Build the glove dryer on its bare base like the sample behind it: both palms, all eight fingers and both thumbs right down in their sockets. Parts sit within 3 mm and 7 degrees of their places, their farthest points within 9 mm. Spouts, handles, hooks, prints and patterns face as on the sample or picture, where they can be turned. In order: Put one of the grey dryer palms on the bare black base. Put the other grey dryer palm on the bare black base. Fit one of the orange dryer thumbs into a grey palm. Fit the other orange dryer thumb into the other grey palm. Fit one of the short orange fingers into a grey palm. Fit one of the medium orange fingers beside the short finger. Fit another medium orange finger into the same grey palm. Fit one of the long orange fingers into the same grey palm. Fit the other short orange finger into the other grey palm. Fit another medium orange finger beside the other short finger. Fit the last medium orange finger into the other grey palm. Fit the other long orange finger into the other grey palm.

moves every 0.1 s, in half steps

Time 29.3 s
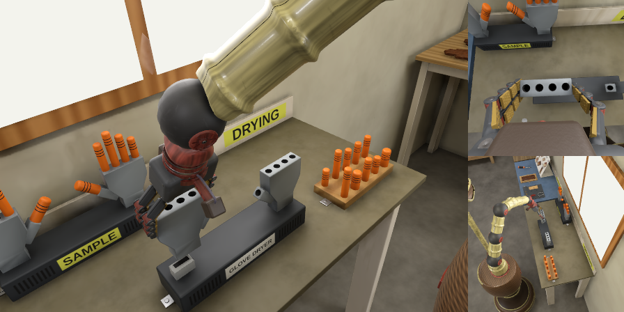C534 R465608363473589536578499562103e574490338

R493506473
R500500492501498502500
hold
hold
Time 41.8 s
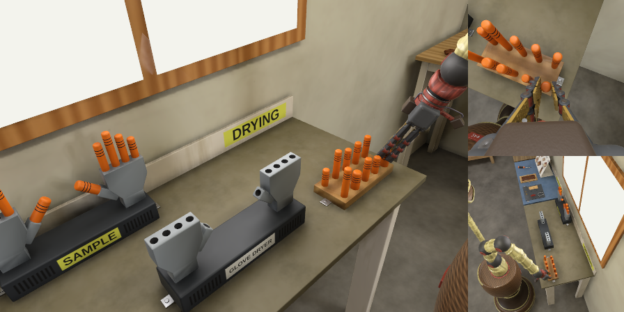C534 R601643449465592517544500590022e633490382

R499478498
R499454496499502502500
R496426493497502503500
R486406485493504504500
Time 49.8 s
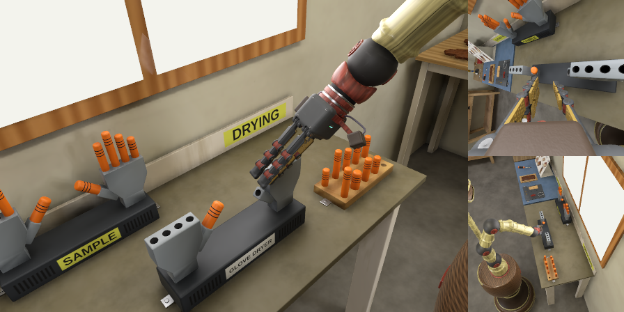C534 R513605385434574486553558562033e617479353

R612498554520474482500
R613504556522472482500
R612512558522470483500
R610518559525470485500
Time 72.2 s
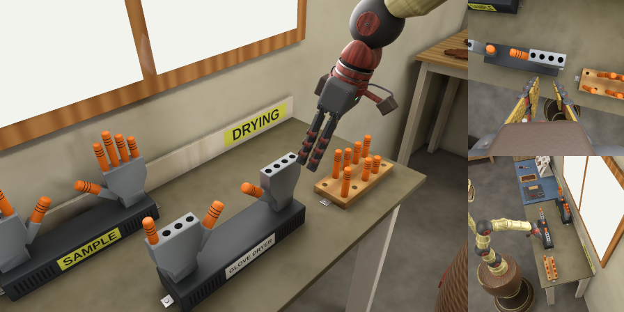C534 R537604397471595506560513579032e626474346

R595530559506498507500
R594532561508500506500
R594534563509500504500
R594536563511502501500
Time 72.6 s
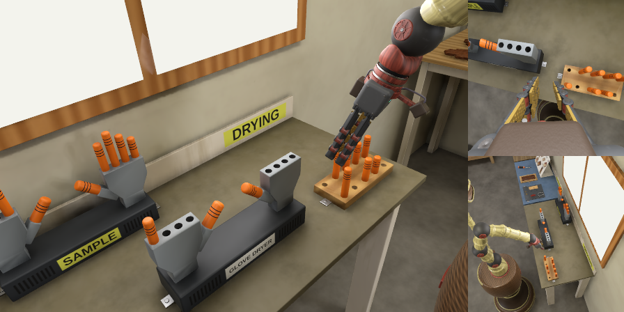C534 R555611409466593510559513580032e631475346

R592538564513502501500
R590542562512504499500
R588546563512504499500
R584550564512504497500
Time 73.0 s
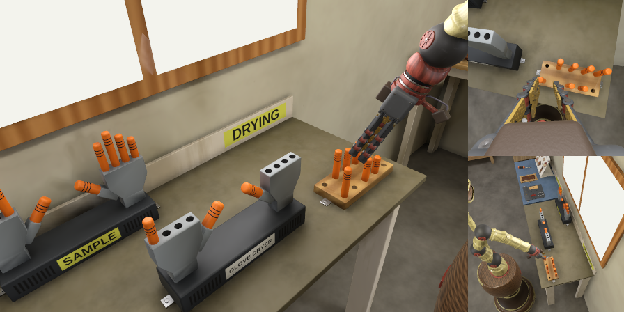C534 R573620421465592518560507579032e633478348

R582558563511504495500
R562562558511504495500
R536568546509502495500
R511560532
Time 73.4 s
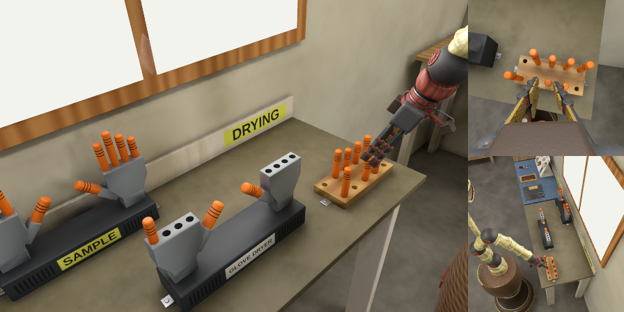C534 R583633432468592523562501579032e631486356

R497546519
R492524508502502499500
R496508501
hold
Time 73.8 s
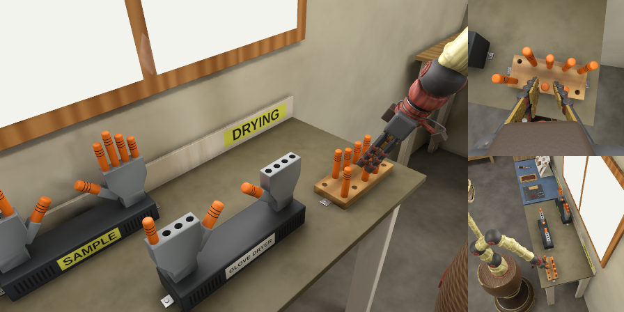C534 R582638434469592524562501578032e629490360

hold
hold
hold
R498498499
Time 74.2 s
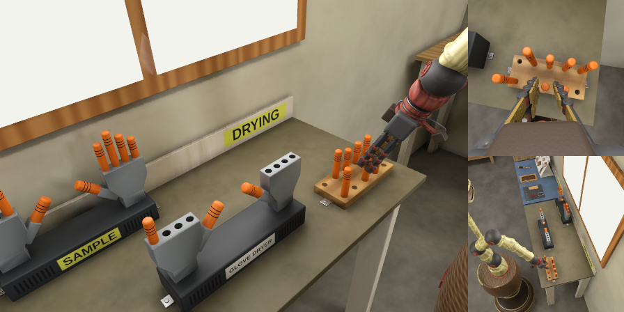C534 R582638434469592525562500578032e629490360

hold
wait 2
R501498498500500500478
hold
hold
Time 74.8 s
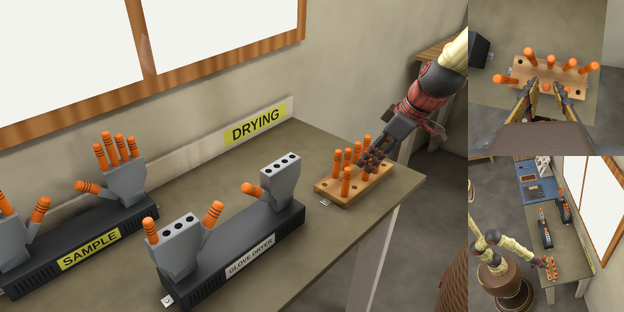C534 R582638434469592525562500578032e629490361

hold
hold
hold
hold
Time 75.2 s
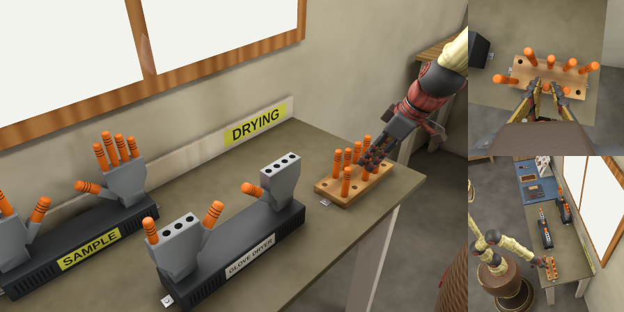C534 R582638434469592524562500578019e629490361

hold
hold
hold
R502494499
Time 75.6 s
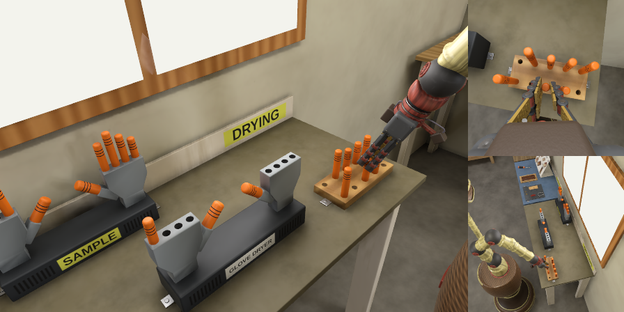C534 R582638434469592524562500578018e629490361

R502484499
R502468499
R499440496498498501500
R492414492497498503500
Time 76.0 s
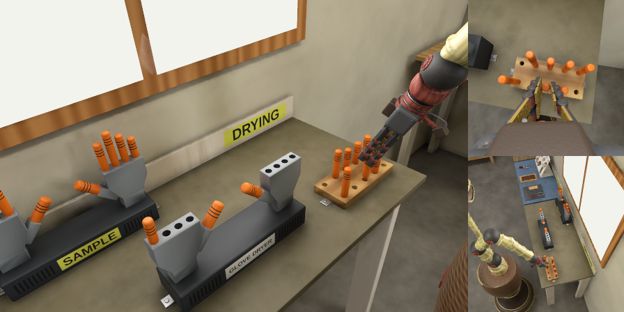C534 R582633433469592524562501578018e630486358

R477400484493496504500
R459400472491496505500
R439410461488496503500
R427420454488496503500
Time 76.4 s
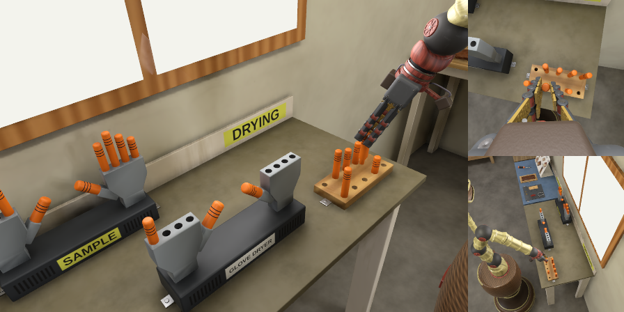C534 R574613429466592519561506579018e633478348

R419430448486496502500
R414436445486496502500
R411442442487496499500
R409448442489498497500
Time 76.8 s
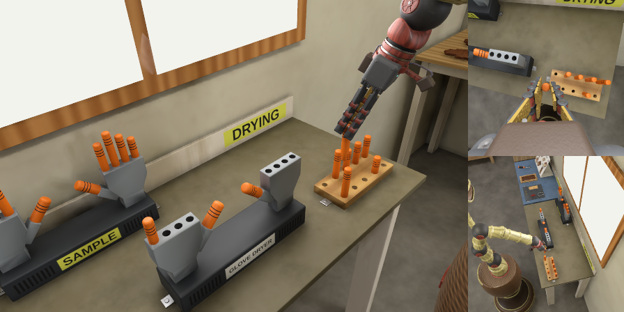C534 R557601418466593511559512580018e634475344

R409454440490500494500
R407460441490500494500
R406464439494500493500
R404466439496502495500
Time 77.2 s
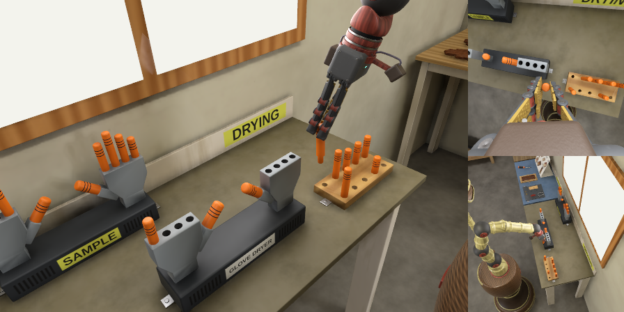C534 R538593407471596506560513579018e629474346

R404468437498504494500
R404474437500506494500
R404476439503508495500
R402480440505508496500
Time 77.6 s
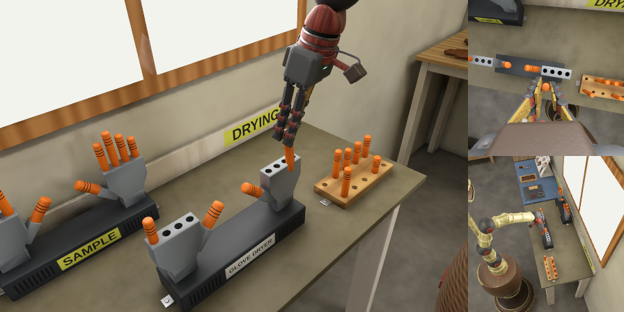C534 R519588395477597509564508576018e620475348

R404482439508510498500
R404486439510510499500
R404488439511510503500
R404492439512510505500
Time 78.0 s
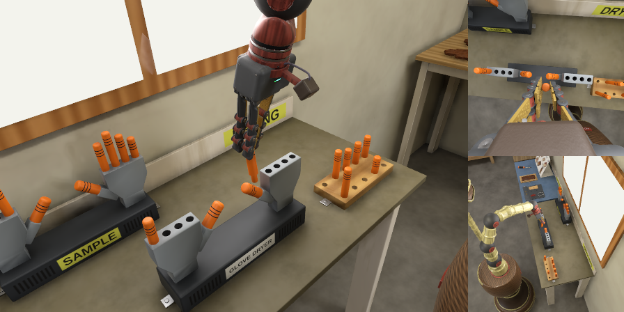C534 R498586383480596517569502572018e606478347

R404498439510512508500
R405504441511512509500
R412512445511510509500
R422518451509508510500
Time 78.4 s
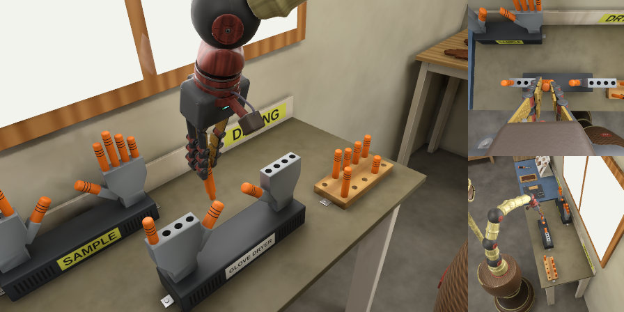C534 R479587371478594526575499566018e592483343

R445520465507506509500
R469518479504504507500
R490508492
hold
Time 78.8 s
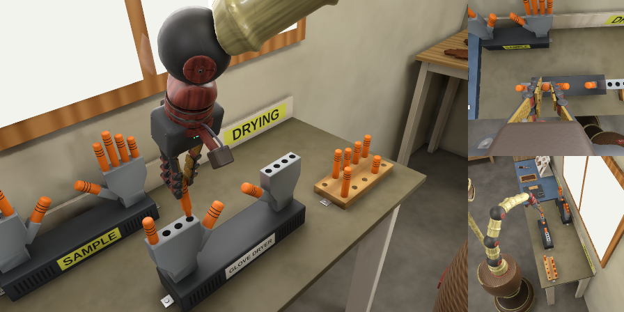C534 R470591366475592531577500563018e585487341

hold
hold
hold
hold
